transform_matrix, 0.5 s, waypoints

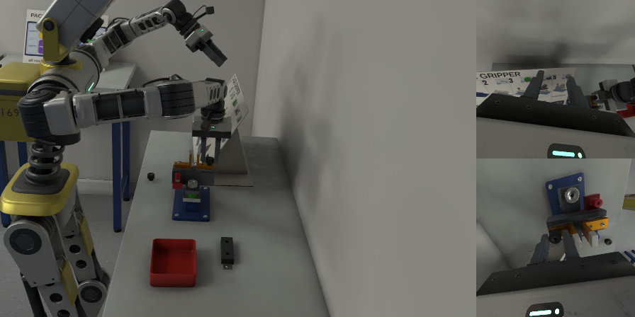R 439 55 159, 0 0 -100, -100 -1 0, 27. L 462 297 390, 75 -18 -64, -24 -97 0, 45. Base. Camera 391 -1369 821, 8 90 -42, 100 -5 8
right matrix: 0.005 -1.000 0.002 0.439 -1.000 -0.005 0.001 0.055 -0.001 -0.002 -1.000 0.159; gripper: 0.027
left matrix: 0.620 -0.242 0.746 0.462 -0.156 -0.970 -0.185 0.297 0.769 -0.002 -0.640 0.390; gripper: 0.045
base: 0.000 0.000 0.000

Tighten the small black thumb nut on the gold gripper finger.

right matrix: 0.835 -0.551 -0.001 0.439 -0.551 -0.835 0.002 0.055 -0.001 -0.001 -1.000 0.169; gripper: 0.031
left matrix: 0.620 -0.242 0.746 0.462 -0.156 -0.970 -0.185 0.298 0.769 -0.002 -0.640 0.390
